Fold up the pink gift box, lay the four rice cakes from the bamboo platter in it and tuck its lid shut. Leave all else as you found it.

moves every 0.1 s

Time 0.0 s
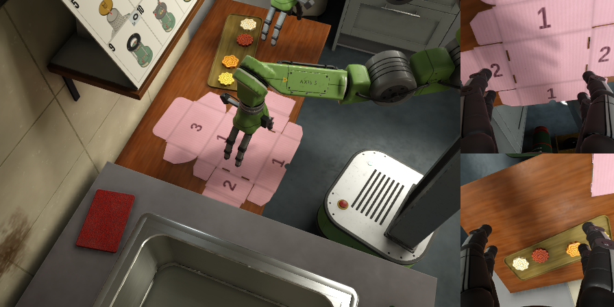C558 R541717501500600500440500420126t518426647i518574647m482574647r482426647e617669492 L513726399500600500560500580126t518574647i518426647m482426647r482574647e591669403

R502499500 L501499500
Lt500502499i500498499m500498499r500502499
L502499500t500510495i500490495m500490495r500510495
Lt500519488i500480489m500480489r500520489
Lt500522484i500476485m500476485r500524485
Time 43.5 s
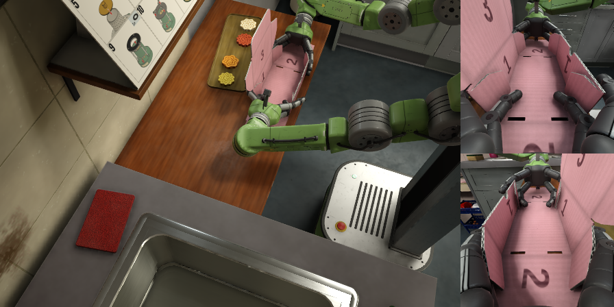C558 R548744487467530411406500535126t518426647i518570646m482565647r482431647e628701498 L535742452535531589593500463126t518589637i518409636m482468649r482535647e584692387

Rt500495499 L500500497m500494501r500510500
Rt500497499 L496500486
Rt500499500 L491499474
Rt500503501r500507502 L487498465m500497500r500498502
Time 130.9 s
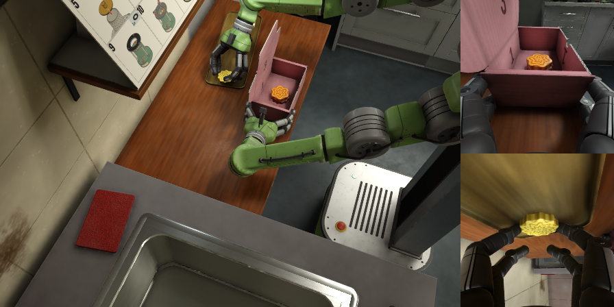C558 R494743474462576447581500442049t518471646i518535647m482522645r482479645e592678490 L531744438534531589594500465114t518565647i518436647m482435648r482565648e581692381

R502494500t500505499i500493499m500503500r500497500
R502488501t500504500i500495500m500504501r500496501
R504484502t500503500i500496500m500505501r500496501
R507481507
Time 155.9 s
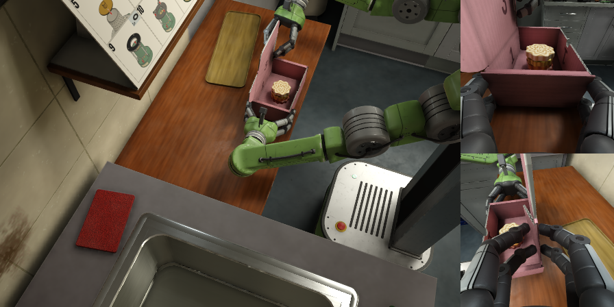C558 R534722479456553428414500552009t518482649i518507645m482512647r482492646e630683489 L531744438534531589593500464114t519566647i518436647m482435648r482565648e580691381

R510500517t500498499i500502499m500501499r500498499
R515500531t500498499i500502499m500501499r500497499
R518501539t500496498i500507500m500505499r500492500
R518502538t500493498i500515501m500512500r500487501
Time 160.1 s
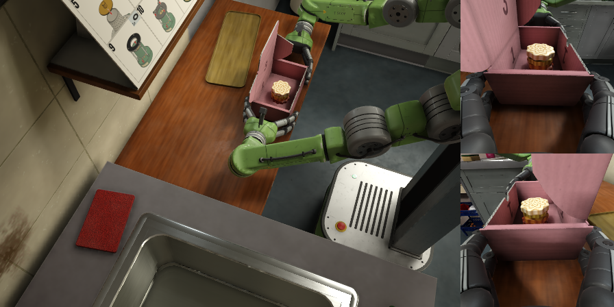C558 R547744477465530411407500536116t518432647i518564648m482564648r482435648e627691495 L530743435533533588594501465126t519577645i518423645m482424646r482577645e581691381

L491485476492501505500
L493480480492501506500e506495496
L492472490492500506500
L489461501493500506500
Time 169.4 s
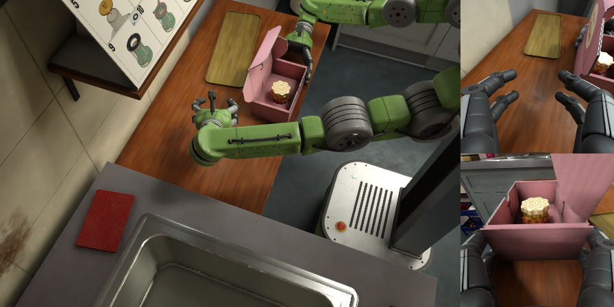C558 R547744477465530411407500536116t518432647i518565647m482565648r482435648e627691494 L490724425503552585600500497058t519537647i518463647m482463647r482537646e565677377

hold
hold
hold
hold
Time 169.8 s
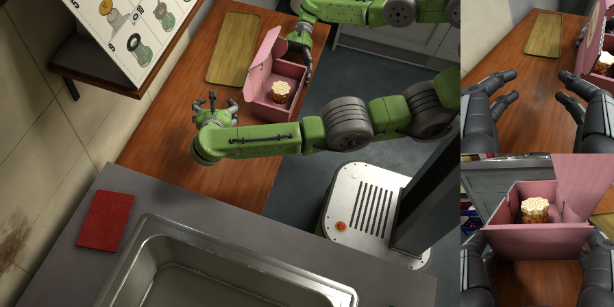C558 R547744477465530411407500536116t518432647i518565647m482565648r482435648e627691494 L491724425502553585600500497058t519537647i518463647m482463647r482537646e565677377

L502500502
hold
hold
hold
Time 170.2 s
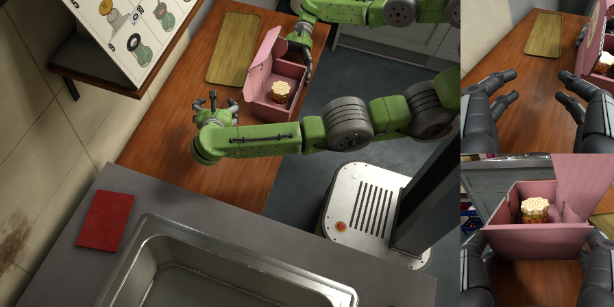C558 R547744477465530411407500536116t518432647i518565647m482565648r482435648e627691494 L491725425502553585600500497058t519537647i518463647m482463647r482537646e566678377

L512499510e511511505
Re499502500 L523499517e524516508
L531499510
L533499498
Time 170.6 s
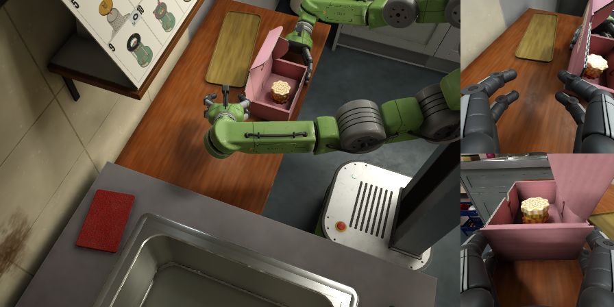C558 R547744477465530411407500536116t518432647i518565647m482565648r482435648e627692494 L500724429502553585600500498058t519536647i518463647m482463647r482537646e574683379

L535502490
L533502490500502501500
L526500497500507505500t499502500
L517496507499514510500
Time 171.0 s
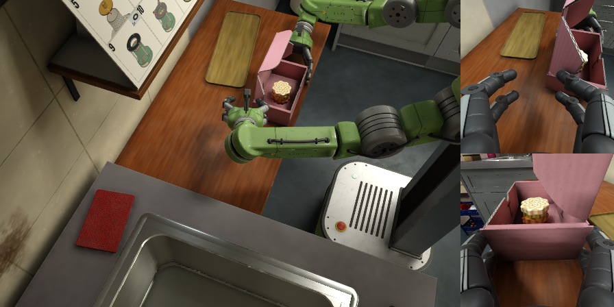C558 R547744477466530411407500536116t518432647i518565647m482565648r482435648e627692495 L512725427504554584599506492056t518535646i518463647m482463647r482537646e586687379

L511492515497522515500
L507488520495528519500t500504500
Rt500524504i500467503r500538502 L507486524494532521500t500505500
L508485526494533522500
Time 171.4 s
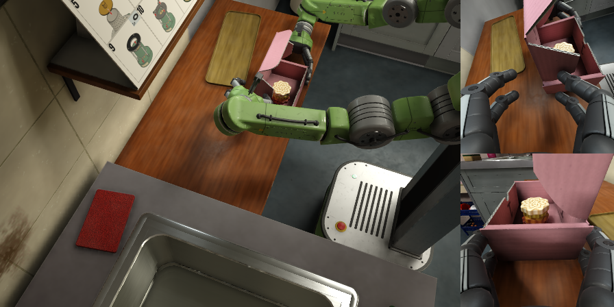C558 R547744477466530411407500536116t518432647i518565647m482565648r482435648e627692495 L516720435521563574582530451058t518537646i518463647m482463647r482537646e581683383

L509486524495531521500t501504500
L510489519498528520500
L514494510502523519500
L518499502505518517500t501500501
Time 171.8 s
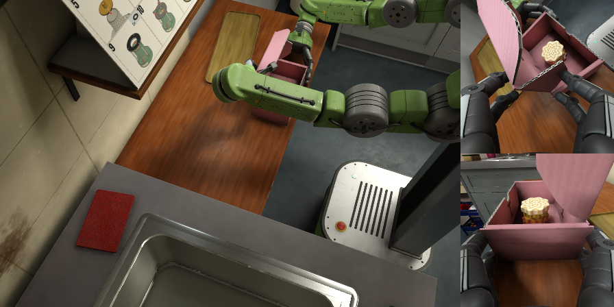C558 R547744477466530411407500536116t518433647i518565647m482565648r482435648e627692494 L521717441527572564546548426062t519540646i518462647m482463647r482537646e578680389

L521503497506513515500t500499501
L521505496505511514500t500496500i500506499m500506499r500494499
L520507496502509513500t500493499i500510499m500510499r500490499
L518508497500507513500t500493499i500510499
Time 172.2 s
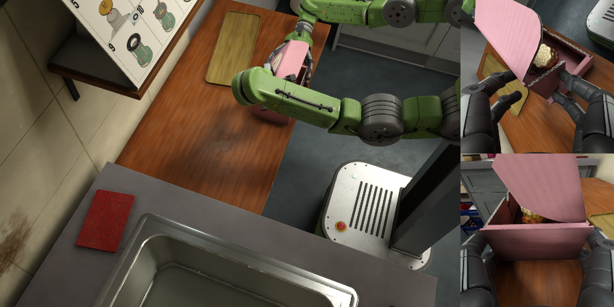C558 R547744477466530411407500536115t518433647i518565647m482565648r482435648e627692495 L528719440522574563523559423056t519537647i518466646m482470646r482530646e588687387

L515509498499504512500t500492499i500510499m500507499r500493499
L513509499498502511500t500493499i500508499m500505499r500495499
L511509499497501510500
L510508499496500510500t500497499i500504500m500500501r500500501
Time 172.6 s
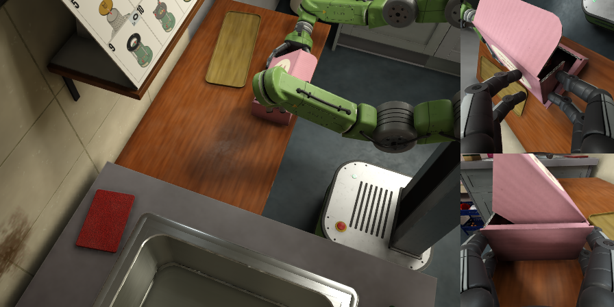C558 R547744477466530411407500536115t518433647i518565647m482565648r482435648e627692495 L533723439511579561510560420047t518533646i518470645m482476645r482525645e598692386

L506505500497500506500t500499500i500502501m500497501r500503501
Lt500500501i500500501m500496501r500504501
Lt500501501i500499501m500496501r500504501
Li500498500m500497500
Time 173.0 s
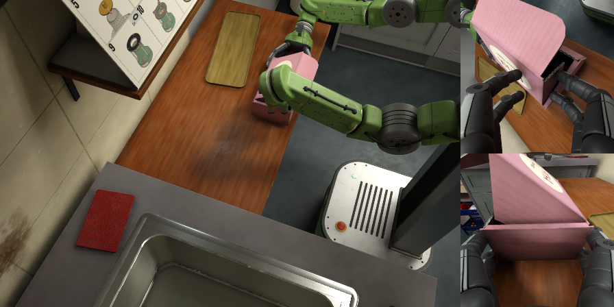C558 R547744477466531411407500536115t518433647i518565647m482565648r482435648e627692495 L534723439508580559507559419048t518534647i518470646m482471646r482529646e601694386

L501501499498498499500t500499500i500501500m500499500r500501500
L501498494493493497500t500495499i500506499m500506499r500495499
L502494489486489495500i500508499
L503491488481488496500t500493499i500510499m500507499r500493499
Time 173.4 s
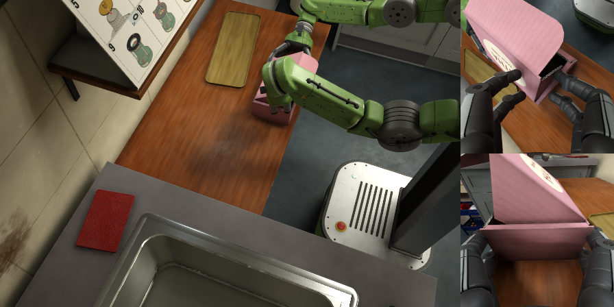C558 R547744477466530411407500536115t518433647i518565647m482565648r482435648e627692495 L534722435506587548519547414044t518530646i518470646m482476646r482525646e601692387

L504490491477490499500i500509498
L506487497468493505500t500501501i500498500m500493501r500506501
L507485502460496509500
L508485503465496509500i500496501
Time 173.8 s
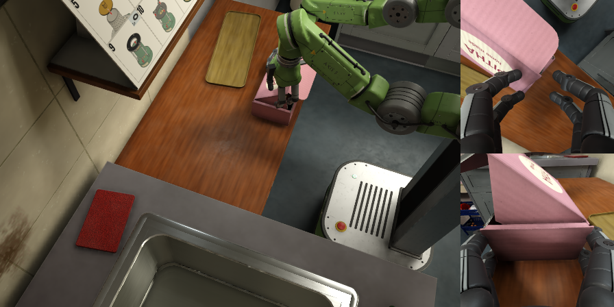C558 R547744477466531411407500536115t518433647i518565647m482565648r482435648e627692495 L536717433496600503527504404044t518530647i518469646m482471646r482529646e601684394

L506491502480497506500
hold
Li500501500
R500499499500500500500 L500500499500500500500
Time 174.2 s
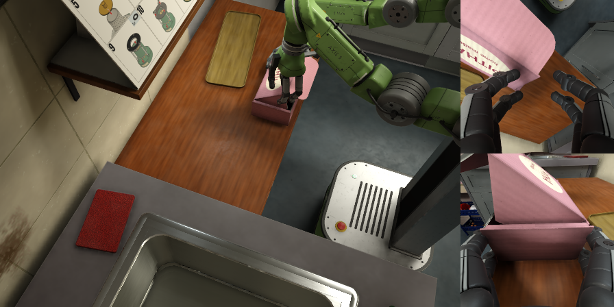C558 R547744477466530411407500536115t518433647i518565647m482565648r482435648e627692495 L537716433493599492529494405047t518530647i518467647m482470646r482530646e601680397

Li500502500
hold
Li500502500
Li500502500
hold
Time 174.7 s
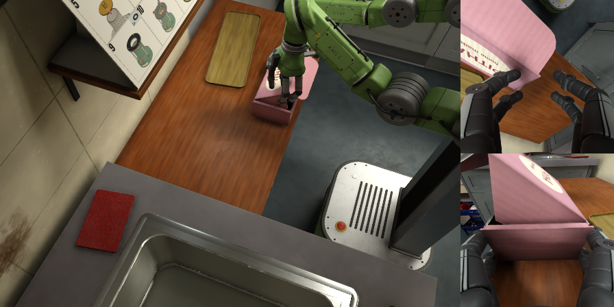C558 R547744477466530411406500535115t518433647i518565647m482565648r482435648e627692495 L537716433493599492529494405046t518530647i518468647m482470646r482530646e601680397

R500500500 L508499505498491501500i500503500
R500502500501501500500 L518498515494477503500
R501502500501502500500 L523498525495467502500
L522498529499463499500e497481514
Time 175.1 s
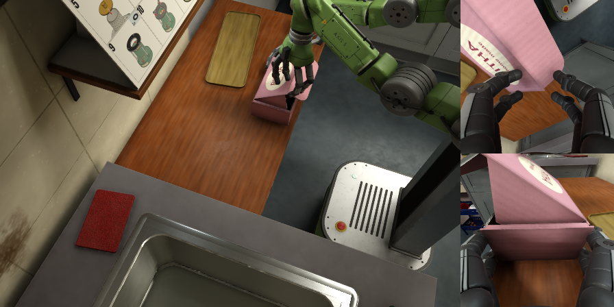C558 R547744477466531411407500536115t518433647i518565647m482565648r482435648e627692494 L544715441495599484561490421044t518530647i518470647m482470646r482530646e602675400

Re501501499 L519498530507462493500e491485511
R500502499e501502499 L517499531514460487500e489490505
L514498525519467487500e495504495
Re500500500 L510497515522479493500e505519485
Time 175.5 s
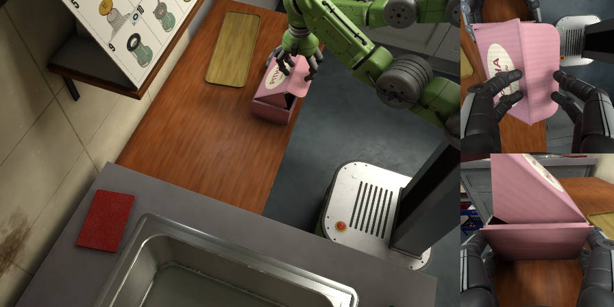C558 R547744477465531411407500536115t518433647i518565647m482565648r482435648e628692494 L551714453513599506591491459043t518530647i518471647m482469646r482530646e599671402

L506497507524489502500i500500499
L502498502524496509500i500499500
L499501499522500510500
L496504498518502507500
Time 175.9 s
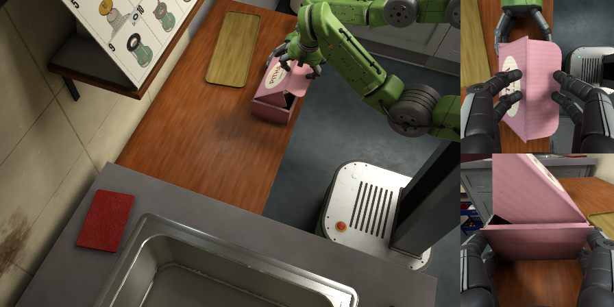C558 R547744477465531411407500537115t518433647i518565647m482565648r482435648e627691495 L551713455502592539592513464044t518530647i518470647m482469647r482531646e608684392

L493505500513502502500
L491506501508501499500
L490507502505501496500
L490508502504501493500r500497500
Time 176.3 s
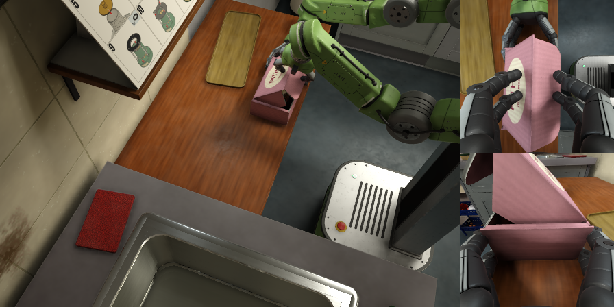C558 R547744477465531412407500537115t518433647i518565647m482565648r482435648e627691495 L547716456506587549592514464044t518530647i518470647m482469647r482533647e608688390

L491506503503501493500
L492506502501500495500
L495506502499500497500r500495500
L497507501r500494499
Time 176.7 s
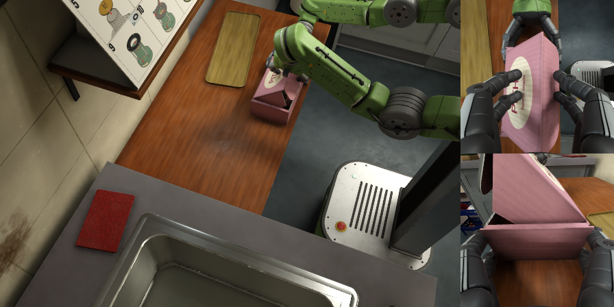C558 R547744477465531412407500537115t518433647i518565647m482565648r482435648e627691494 L544718457512586549593507463044t518530647i518470647m482469647r482534647e602687392

L501509500501500503500m500501500r500493499
L505509498503500509500r500492499
L506508497503500509500m500502500r500492499
Lm500503500r500491499
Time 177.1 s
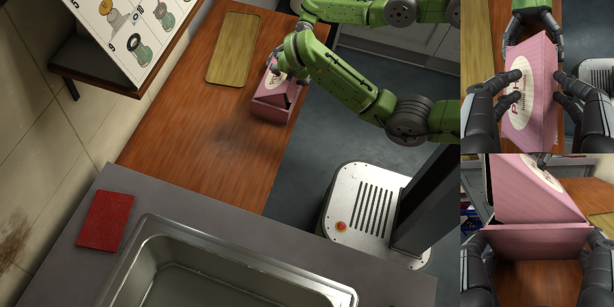C558 R547744477465531412407500537115t518433647i518565647m482565648r482435648e627691494 L546721456504585552592517464044t518530647i518470647m482467647r482532647e607691390

Lm500504500
L500501500m500505500r500492499
Lr500492499
L499501500500500499500m500506500r500491499
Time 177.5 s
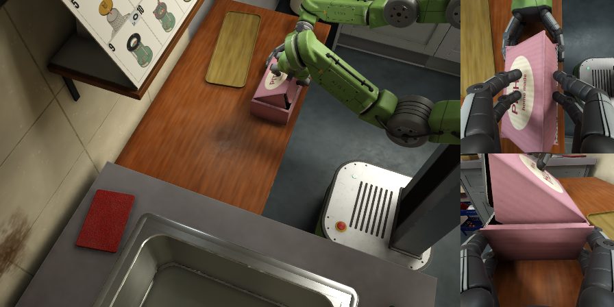C558 R547744477465531412407500537115t518433647i518565647m482565648r482435648e627691494 L546721456504585552592518464044t518530647i518470647m482467647r482532647e608691390

L497500501499500498500
L496500501499500497500m500506499r500490498
L497501501
Lm500505499
